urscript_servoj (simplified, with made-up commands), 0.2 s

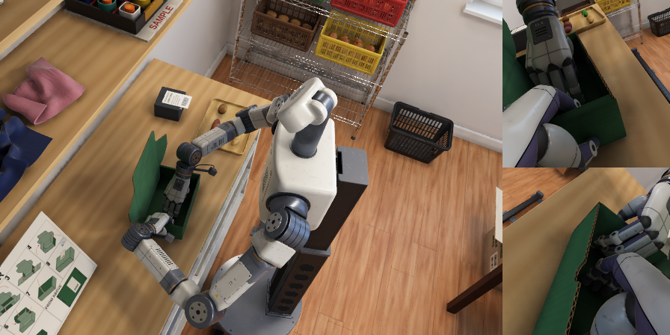R joints 22 35 -49 112 55 -64 -27, 402 -57 867, 1 0 -100, 23 97 0, 66, tips 15 6 124, 21 87 125, 4 87 125, -13 87 121, -27 89 109. L joints 35 31 -51 88 91 -78 -53, 416 66 879, -32 -10 -94, 7 99 -13, 3, tips 18 -40 120, 21 -58 123, 4 -59 122, -13 -59 120, -27 -61 109. Torso joints 795. Base. Camera 275 860 2366, -7 -61 -79, -98 -9 15
right: servoj([0.3753, 0.6135, -0.8520, 1.9501, 0.9622, -1.1084, -0.4754])
right: rq_move(80)
right: set_thumb([0.015, 0.006, 0.124])
right: set_index([0.021, 0.087, 0.125])
right: set_middle([0.004, 0.087, 0.125])
right: set_ring([-0.013, 0.087, 0.121])
right: set_little([-0.027, 0.089, 0.109])
left: servoj([0.6036, 0.5357, -0.8931, 1.5402, 1.5920, -1.3589, -0.9262])
left: rq_move(247)
left: set_thumb([0.018, -0.040, 0.120])
left: set_index([0.021, -0.058, 0.123])
left: set_middle([0.004, -0.059, 0.122])
left: set_ring([-0.013, -0.059, 0.120])
left: set_little([-0.027, -0.061, 0.109])
set_torso([0.795])
set_base([0.000, 0.000, 0.0000])

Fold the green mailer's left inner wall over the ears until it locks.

right: servoj([0.3764, 0.6112, -0.8557, 1.9271, 0.9775, -1.1069, -0.4927])
right: rq_move(78)
right: set_thumb([0.015, 0.007, 0.124])
right: set_middle([0.004, 0.090, 0.126])
left: servoj([0.5973, 0.5013, -0.9064, 1.4659, 1.5933, -1.3558, -0.9516])
left: rq_move(255)
left: set_thumb([0.020, -0.068, 0.106])
left: set_index([0.020, -0.044, 0.117])
left: set_middle([0.004, -0.054, 0.121])
left: set_ring([-0.012, -0.056, 0.120])
set_torso([0.794])
